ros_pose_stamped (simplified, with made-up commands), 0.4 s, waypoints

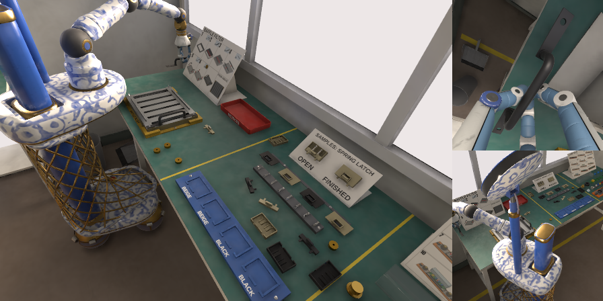R 686 38 58, 1 -7 -100, -36 -93 6, 0, tips 0 -7 147, 6 4 146, -5 3 147. Base. Camera -415 -1077 677, 63 42 -66, 60 -79 6
pose: {position: {x: 0.6862, y: 0.0381, z: 0.0583}, orientation: {x: 0.982, y: -0.185, z: 0.013, w: 0.033}}
gripper: {position: 0.0000}
thumb: {thumb_x: 0.0000, thumb_y: -0.0068, thumb_z: 0.1466}
index: {index_x: 0.0063, index_y: 0.0036, index_z: 0.1459}
middle: {middle_x: -0.0052, middle_y: 0.0034, middle_z: 0.1469}
base: {forward: 0.0000, left: 0.0000, turn_left: 0.000}

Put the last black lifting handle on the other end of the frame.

pose: {position: {x: 0.5522, y: 0.0860, z: 0.0874}, orientation: {x: 0.989, y: -0.150, z: 0.005, w: 0.005}}
gripper: {position: 0.0004}
thumb: {thumb_x: 0.0000, thumb_y: 0.0043, thumb_z: 0.1409}
index: {index_x: -0.0059, index_y: -0.0033, index_z: 0.1379}
middle: {middle_x: 0.0091, middle_y: -0.0057, middle_z: 0.1373}
